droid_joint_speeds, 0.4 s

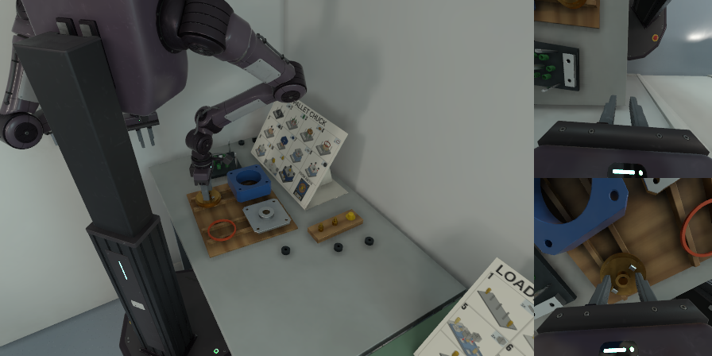R joints 49 26 -117 103 -50 -45 51, 194 -77 805, 0 0 -100, -95 -32 0, 44. L joints -40 8 -10 129 0 -89 57, 248 184 922, 0 0 -100, -71 71 0, 23. Torso joints 898. Base. Camera -604 -623 1590, 73 29 -61, 36 -93 -2

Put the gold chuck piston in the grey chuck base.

[-0.01, -0.01, -0.01, -0.04, 0.04, 0.01, -0.04, 0.97, 0.00, 0.00, 0.00, 0.00, 0.00, 0.00, 0.00, 0.79, 0.000, 0.000, 0.000, 0.000]
